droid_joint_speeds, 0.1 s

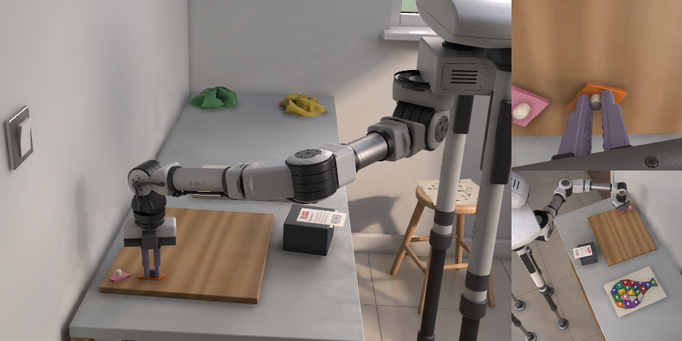R joints -51 87 100 76 91 80 58, 829 139 36, 0 0 -100, -99 -12 0, 11. Torso joints 618. Base. Camera 579 1520 851, 2 -92 -38, -100 -2 2

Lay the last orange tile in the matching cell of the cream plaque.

[-0.05, 0.08, -0.04, 0.09, -0.05, 0.06, -0.03, 0.94, 0.000, 0.000, 0.000, 0.00]
